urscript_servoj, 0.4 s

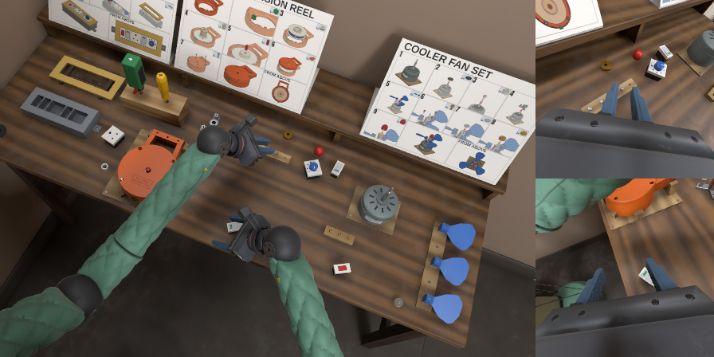R joints 25 32 -41 110 -110 68 -39, 671 -25 101, 7 72 -69, 99 -11 -1, 72. L joints 28 -2 -15 81 -150 61 -30, 957 -20 89, 58 -53 -62, -67 -74 0, 22. Torso joints 811. Base. Camera 350 -185 1201, 42 10 -90, 41 -91 9
servoj([0.4305, 0.5625, -0.7088, 1.9206, -1.9263, 1.1872, -0.6825]) # right
rq_move(89) # right
servoj([0.4951, -0.0281, -0.2533, 1.4063, -2.6246, 1.0729, -0.5154]) # left
rq_move(205) # left
set_torso([0.811])
set_base([0.000, 0.000, 0.0000])

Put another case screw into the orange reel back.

servoj([0.4304, 0.5625, -0.7090, 1.9218, -1.9269, 1.1872, -0.6818]) # right
servoj([0.5070, -0.0405, -0.2634, 1.3488, -2.6269, 1.0259, -0.5263]) # left
set_base([0.000, 0.000, -0.0003])
